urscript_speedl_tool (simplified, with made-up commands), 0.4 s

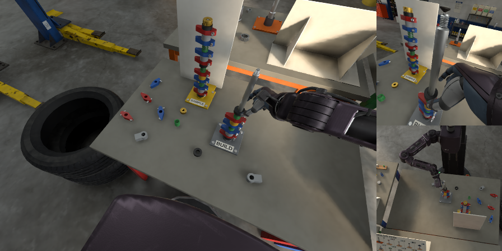R 178 386 305, -46 87 20, 40 -1 92, 35, tips 13 7 105, 12 72 105, 6 37 57, -8 34 50, -18 34 45. Base. Head 24 59. Camera 1335, 0 85 52, 100 0 0

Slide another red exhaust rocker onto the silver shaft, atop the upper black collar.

speedl(in_tool([-0.078, -0.058, -0.072, 0.16, 0.00, -0.24]), a=5)
rq_move(139)
set_thumb([0.000, 0.000, 0.000])
set_index([0.000, 0.000, 0.000])
set_middle([0.000, 0.000, 0.010])
set_ring([0.000, -0.003, 0.011])
set_little([0.002, -0.004, 0.008])
set_base([0.000, 0.000, 0.000])
set_head([0.00, 0.00])
